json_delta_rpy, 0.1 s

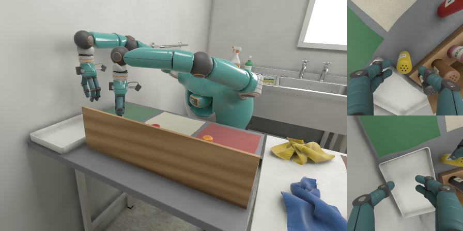R 638 -243 141, -2 -1 -100, -2 100 -1, 44, tips 0 -31 146, 12 29 147, -12 30 147. L 595 -79 97, 5 -3 -100, 54 84 0, 54, tips 0 36 145, 12 -36 146, -12 -35 147. Base. Camera 1008 612 425, -68 -63 -38, -70 72 5

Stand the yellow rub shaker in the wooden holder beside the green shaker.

{"left": {"position": {"x": 0.1, "y": -0.5, "z": -3.6}, "grip": 0.39, "thumb": {"thumb_x": 0.0, "thumb_y": -1.2, "thumb_z": 0.4}, "middle": {"middle_x": 0.0, "middle_y": 1.7, "middle_z": 0.4}}}
